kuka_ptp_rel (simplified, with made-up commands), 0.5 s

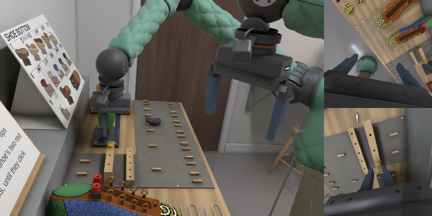R joints -31 126 18 103 -62 67 -26, 725 -525 98, 0 0 -100, 75 -66 -1, 25. L joints 115 14 -91 82 -67 98 -110, 770 -116 317, 0 0 -100, 0 -100 0, 110. Torso joints 528. Camera 1215 81 524, -70 -59 -40, -67 73 10

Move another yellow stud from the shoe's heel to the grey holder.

R: PTP_REL {A1 9.39, A2 -2.10, A3 -0.77, A4 -3.59, A5 2.43, A6 10.61, A7 -5.02}
L: PTP_REL {A1 -0.09, A2 -0.08, A3 -0.07, A4 -0.09, A5 -0.06, A6 -0.05, A7 -0.04}
SET_torso({t1 1.0})
